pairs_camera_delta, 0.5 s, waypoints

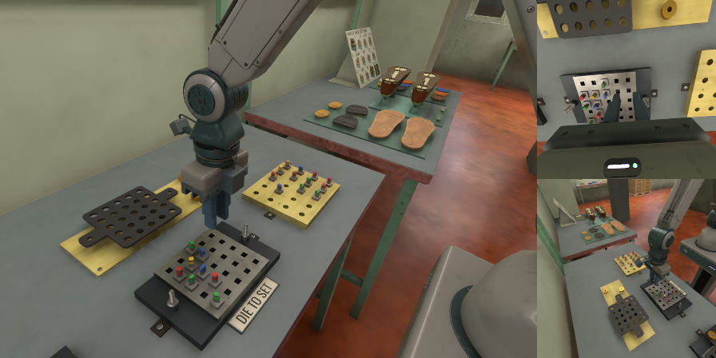R -92 67 534, -9 83 55, 54 -42 73, 22. Base. Camera 448, 9 -83 -55

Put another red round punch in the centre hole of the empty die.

position x=+76 y=-84 z=+149 rotation rx=-0.1 ry=+0.0 rz=+0.0 | base forward=+0 left=+0 turn_left=+0.0
